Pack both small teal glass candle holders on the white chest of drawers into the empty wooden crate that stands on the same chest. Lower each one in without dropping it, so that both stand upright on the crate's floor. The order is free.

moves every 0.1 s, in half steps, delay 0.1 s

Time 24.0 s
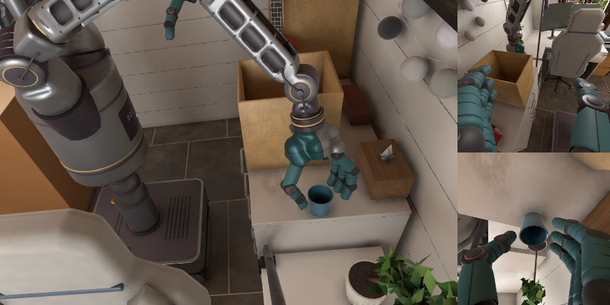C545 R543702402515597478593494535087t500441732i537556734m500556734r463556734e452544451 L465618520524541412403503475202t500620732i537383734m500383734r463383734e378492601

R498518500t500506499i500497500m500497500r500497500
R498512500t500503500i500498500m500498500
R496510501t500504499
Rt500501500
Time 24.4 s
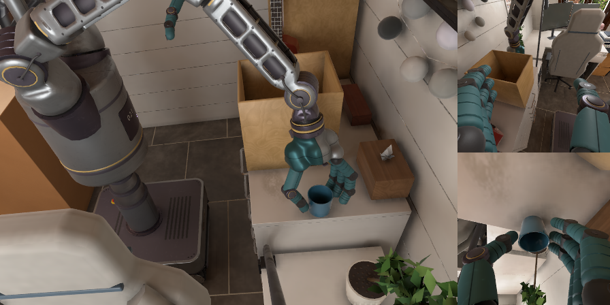C545 R543707402515597478593494535079t500445732i537553735m500552735r463553735e454547451 L465618520524541412403503475202t500620732i537383734m500383734r463383734e378492601

Rt500499500
Rt500499500
Rt500502500i500497500m500497500r500497500
Rt500508500i500492500m500492500r500492500
Rt500501500i500499500m500499500r500499500
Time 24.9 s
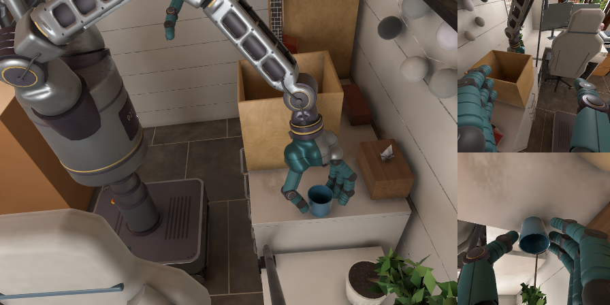C545 R543707402515597479593493535077t500446732i537552735m500551735r463552735e454547451 L465618520524540412403503475202t500620732i537383734m500383734r463383734e378492601

Rt500506499i500497499m500497499r500497499
Rt500513498i500494499m500494499r500493499
Rt500520495i500489498m500489498r500489498
Rt500519495i500490498m500489498r500490498
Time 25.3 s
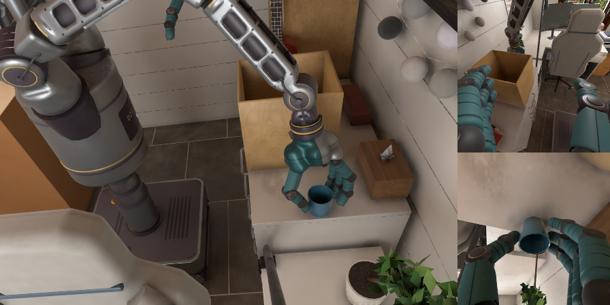C545 R543707402515597479593493535066t500453731i537546734m500547734r463546734e454547451 L465618520524540412403503475202t500620732i537383734m500383734r463383734e378492601

Rt500517496i500492499m500484498r500492499
Ri500495500m500481497
Rm500479496r500496500
Rt500513498m500481497
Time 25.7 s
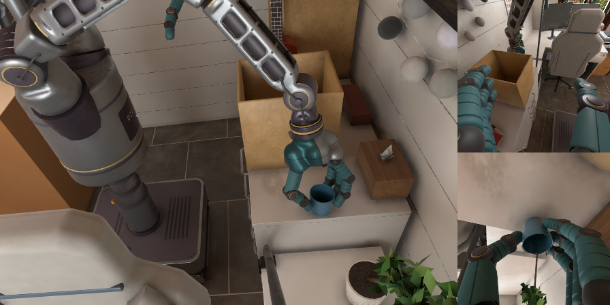C545 R543707402515597479593493535063t500459730i537536733m500550735r463536733e454547451 L465618520524540412403503475202t500620732i537383734m500383734r463383734e378492601

Rt500511498i500499500m500484498r500499500
Rt500510498i500501500m500485498r500501500
Rt500507499i500502501m500487498r500502501
R500488498t500506499i500503501r500502501
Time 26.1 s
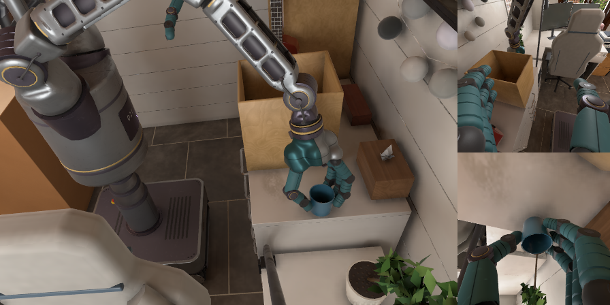C545 R543707402515597479593493535064t500458731i537535733m500550735r463535733e454547451 L465618520524540412403503475202t500620732i537383734m500383734r463383734e378492601

R500476498t500505499m500488498r500503501
R498460498t500504499i500502500
R498450498m500489498r500502500
R497442494t500504499
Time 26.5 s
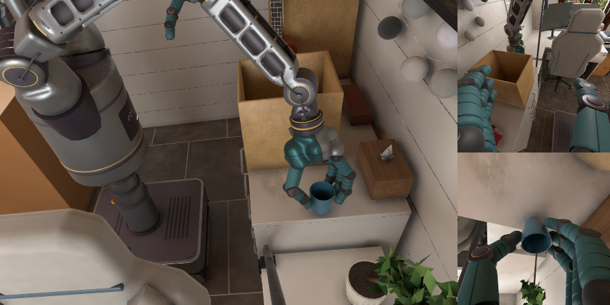C545 R543702401515596479593493536064t500456732i537538734m500549735r463538734e452545451 L465618520524540412403503476202t500620732i537383734m500383734r463383734e378492601

R495436493t500505499m500487498
R495424493t500506499
R495416495t500507499i500499500r500499500
R491406497502502502500t500508498e474458502
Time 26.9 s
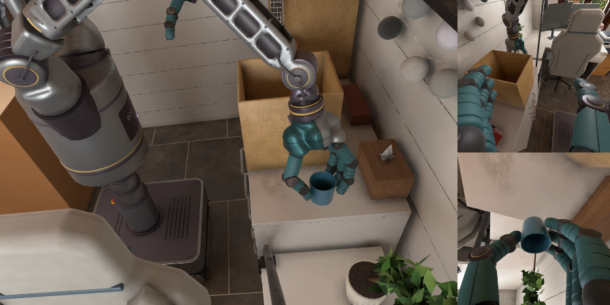C545 R542688400516596479593493536064t500455732i537538734m500548735r463539734e448536450 L465618520524540412403503476202t500620732i537383734m500383734r463383734e378492601

R490398502
R490392516
R488392528
R489394542t500507499i500501500m500489498r500501500
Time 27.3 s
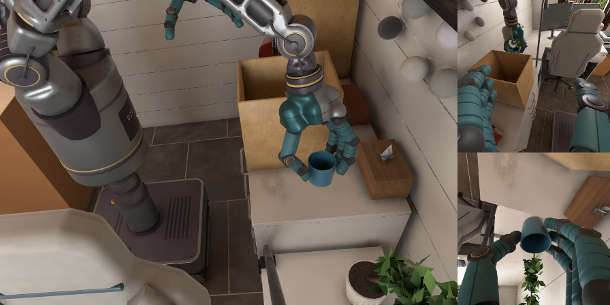C545 R540668402516597480593492535064t500456732i537538734m500548736r463538734e439524451 L465618520523540412403503476202t500620732i537383734m500383734r463383734e378492601

R490398552t500506499
R492402562
R491406568498500502500e471470545
R489410573
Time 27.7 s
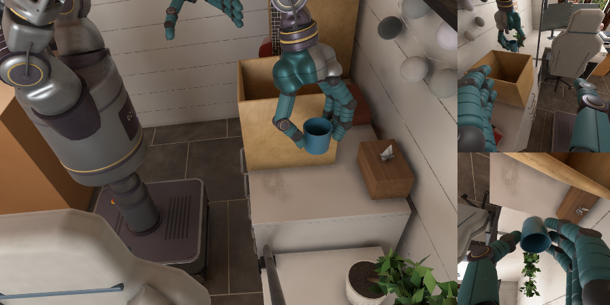C545 R538647414516597480593491535064t500455732i537538734m500548736r463539734e430512456 L465618520523540412403503476202t500620732i537383734m500383734r463383734e378492601

R488414579
R491420582
R490428587
R490440587
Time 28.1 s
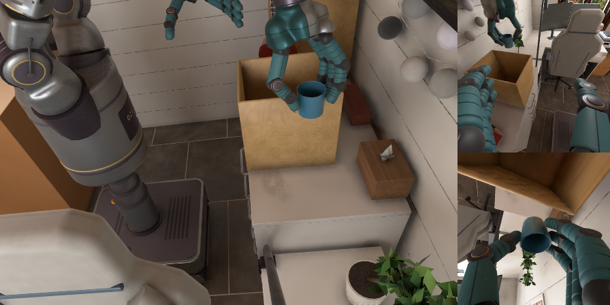C545 R536630430517596480593491535064t500455732i537538734m500548736r463539734e421504464 L465618520523540412403503476202t500620732i537383734m500383734r463383734e378492601

R490456587498502502500
R489480585e498508553
R488500579
R490512566
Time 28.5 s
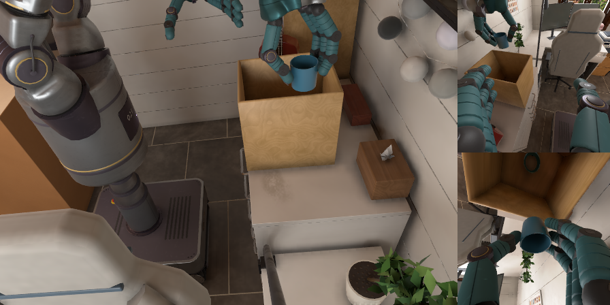C545 R534623448516596479594492534064t500455732i537538734m500548736r463539734e416502473 L465618520524540412403503476202t500620732i537383734m500383734r463383734e378492601

R491518554
R491518542
R493514532
R495504517
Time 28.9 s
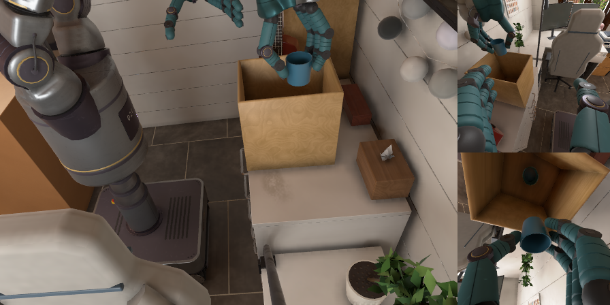C545 R533627459515596478594493534064t500455732i537538734m500548736r463539734e415503480 L465618520524540412403503475202t500620732i537383734m500383734r463383734e378492601

R497498507
hold
R497496496
hold
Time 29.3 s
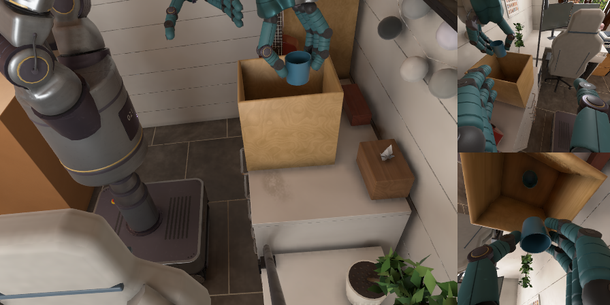C545 R533628461515596478594493534064t500455732i537538734m500548736r463539734e415503482 L465618520524540412403503475202t500620732i537383734m500383734r463383734e378492601

hold
R495494497
hold
hold
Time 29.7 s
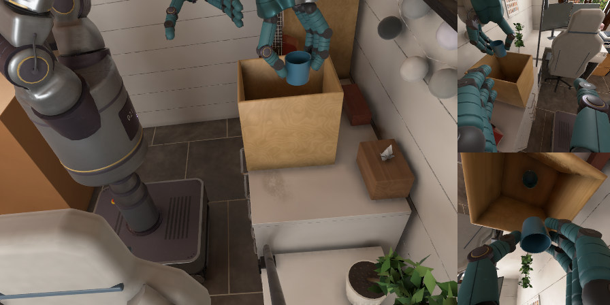C545 R533628461515596479594493534064t500455732i537538734m500548736r463539734e415503481 L465618520524540412403503475202t500620732i537383734m500383734r463383734e378492601

R497496496
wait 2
R498512498500502500500
R498530498500504500500
R498546498500506500500
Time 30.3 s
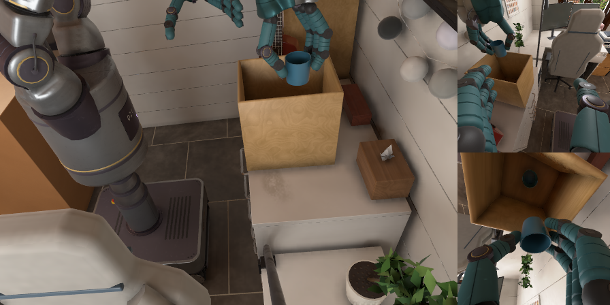C545 R533629461515597479594493534064t500455732i537538734m500548736r463539734e416504481 L465618520524540412403503475202t500620732i537383734m500383734r463383734e378492601

R498556498500506500500
R496568499500506500500
R496576499500504500500e534536523
R496584499
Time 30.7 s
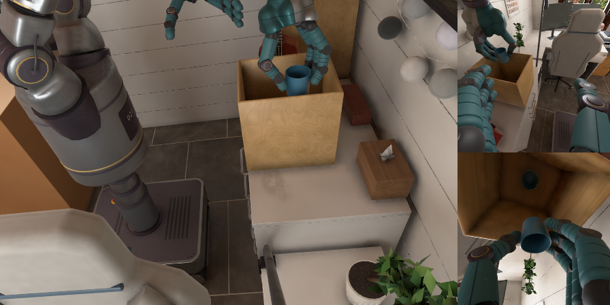C545 R533641461513597478595494529064t500455732i537538734m500548736r463539734e421509484 L465618520524540412403503475202t500620732i537383734m500383734r463383734e378492601

R497590496
R495592497502500498500
R496588499m500488497
R496582499
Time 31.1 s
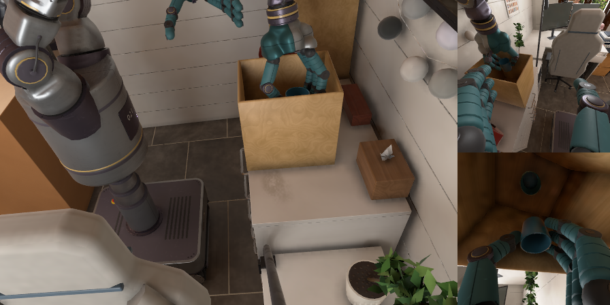C545 R533661461512597477596494528064t500455732i537538734m500548736r463539734e428517488 L465618521524540412403503475202t500620732i537383734m500383734r463383734e378492601

R496576499
R495572497
R496566499502500498500
R498560498e526540510
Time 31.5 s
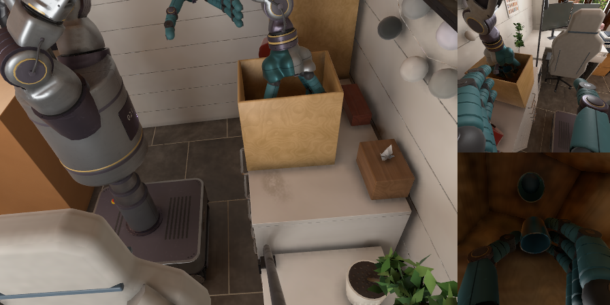C545 R533679461513597477596494528064t500455732i537538734m500547735r463539734e435525489 L465618521524540412403503475202t500620732i537383734m500383734r463383734e378492601

R495556497
R496550499
R498546498
R498540498
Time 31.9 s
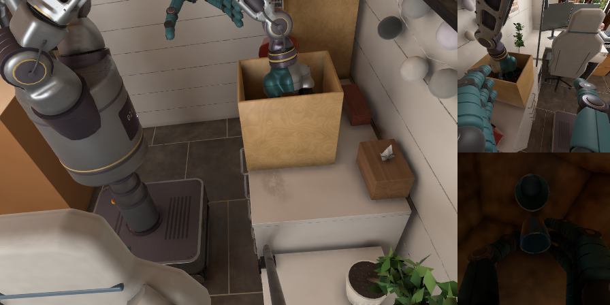C545 R533692461513597477596494528064t500455732i537538734m500547735r463539734e440533491 L465618521524540412403503475202t500620732i537383734m500383734r463383734e378492601

R498536498
R498530498
R496526499
R498520498
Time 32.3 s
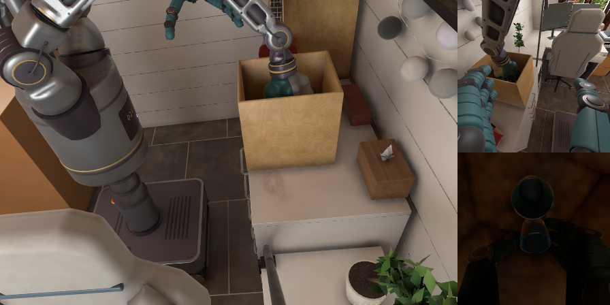C545 R533701461513597477596494528064t500455732i537538734m500547735r463539734e443538492 L465618520524540412403503475202t500620732i537383734m500383734r463383734e378492601

R498514498
R497510496
R498506498
hold
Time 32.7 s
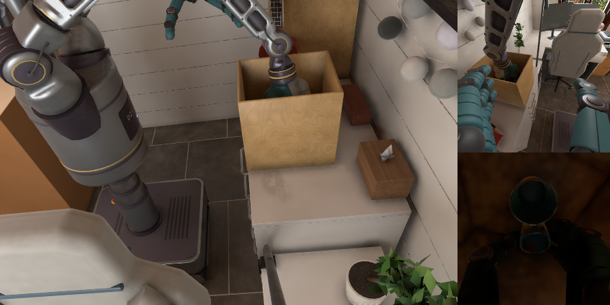C545 R533705461513597477596493528064t500455732i537538734m500547735r463539734e445541492 L465618520524540412403503475202t500620732i537383734m500383734r463383734e378492601

Rt500508498r500499500
hold
Ri500499500
R498502498t500506499m500491499
Rt500502500i500499500m500497500
Rt500499500i500501500m500501500r500501500
Rt500498500i500502500m500501500r500502500
Rt500498500i500503500m500501500r500503500
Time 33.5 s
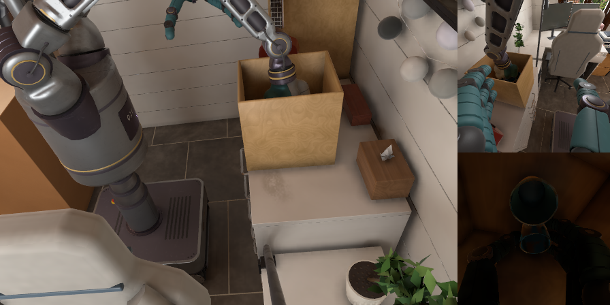C545 R533705461514597478596493528066t500454732i537538734m500548735r463538734e445541492 L465618521524540412403503475202t500620732i537383734m500383734r463383734e378492601

Rt500497500i500504500m500502500r500504500
Rt500494500i500508500m500505500r500508500
Rt500492500i500512501m500508500r500512501
Rm500505500
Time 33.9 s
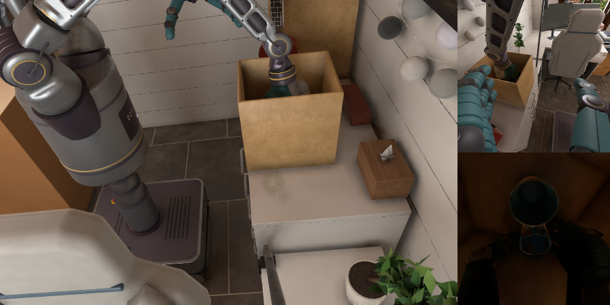C545 R533706461513597478596493528072t500451732i537543734m500551735r463543734e445541492 L465618520524540412403503475202t500620732i537383734m500383734r463383734e378492601

Rm500501500
Rm500498500
hold
R498494498i500501500
R498484498r500501500
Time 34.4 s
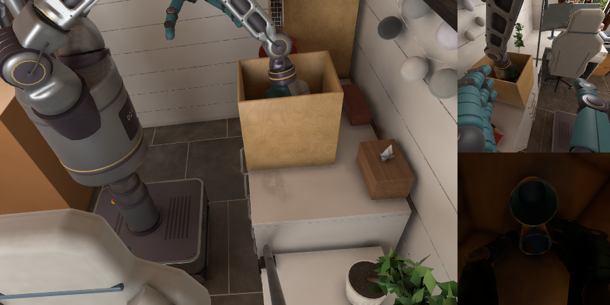C545 R533706461513597478596493528081t500445732i537552735m500554735r463552735e445541492 L465618520524540412403503475202t500620732i537383734m500383734r463383734e378492601

R498470498
R498456498
R497446496
R497432496
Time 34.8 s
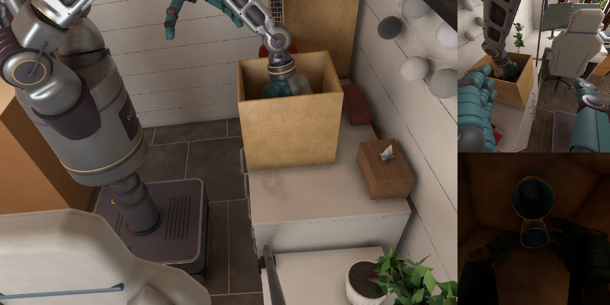C545 R533699461514596478596493529081t500445732i537553735m500554735r463553735e443537491 L465618520524540412403503476202t500620732i537383734m500383734r463383734e378492601

R500420498
R502404500
R500394498e467456497
R498388498
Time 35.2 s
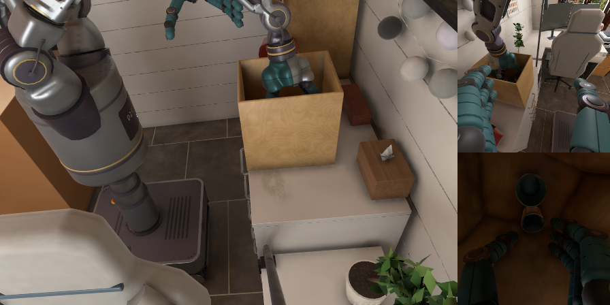C545 R533682461514597478596492529081t500445732i537553735m500554735r463553735e437527489 L465618520524540412403503476202t500620732i537383734m500383734r463383734e378492601

R497388496t500497500i500502500m500502500r500502500
R500386498t500492500i500508500m500507500r500508500
R500386498t500490500i500510500m500509500r500510500
R502386498
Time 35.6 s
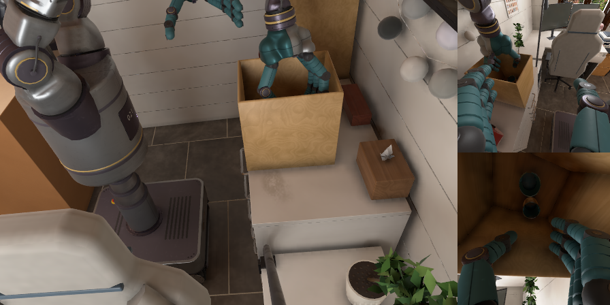C545 R533658461515597478595492529089t500440732i537557735m500558735r463557735e427515487 L465618520524540412403503476202t500620732i537383734m500383734r463383734e378492601

R500386498e473474494
R500390498r500501500e475478496
R500396498e481482495
R499408496
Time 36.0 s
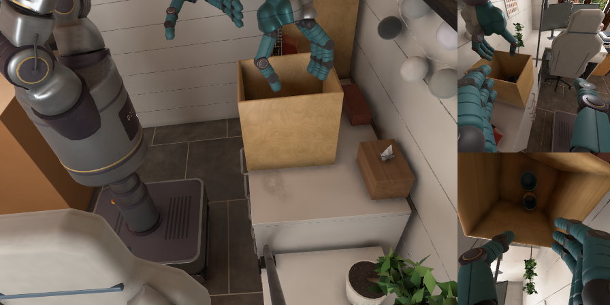C545 R533635461515597479596492528099t500435732i537563735m500562735r463563735e419507484 L465618520524540412403503476202t500620732i537383734m500383734r463383734e378492601

R499420496
R500434498
R500448498
R500468498
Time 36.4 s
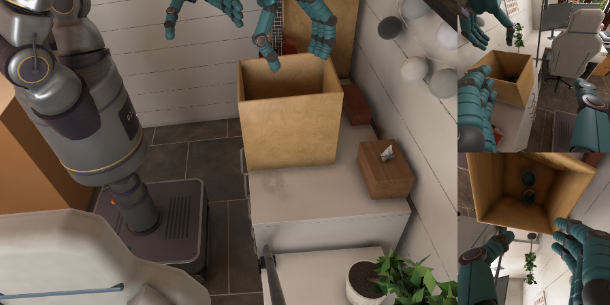C545 R533620461514597478596492528099t500435732i537563735m500562735r463563735e414502482 L465618520524540412403503476202t500620732i537383734m500383734r463383734e378492601

hold
hold
hold
hold
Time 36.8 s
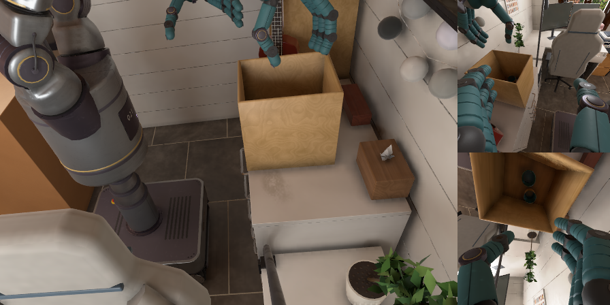C545 R533618461513597478596493528099t500435732i537563735m500562735r463563735e414502481 L465618520524540412403503475202t500620732i537383734m500383734r463383734e378492601

hold
hold
hold
hold
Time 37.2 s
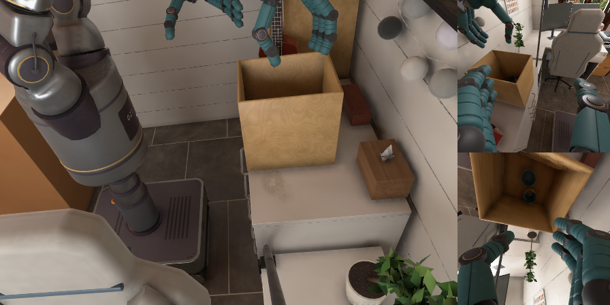C545 R533617461513597478596493528099t500435732i537563735m500562735r463563735e414502481 L465618520524540412403503475202t500620732i537383734m500383734r463383734e378492601

hold
hold
hold
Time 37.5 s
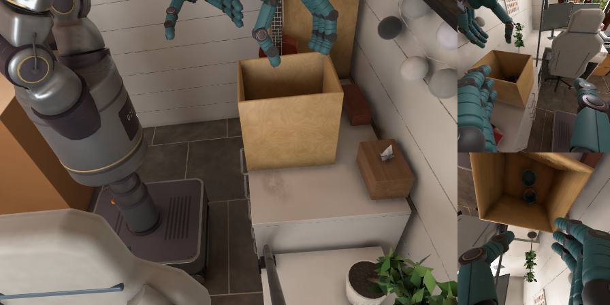C545 R533618461513597478596493528099t500435732i537563735m500562735r463563735e414502481 L465618520524540412403503475202t500620732i537383734m500383734r463383734e378492601

hold
hold
hold
hold
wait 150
done
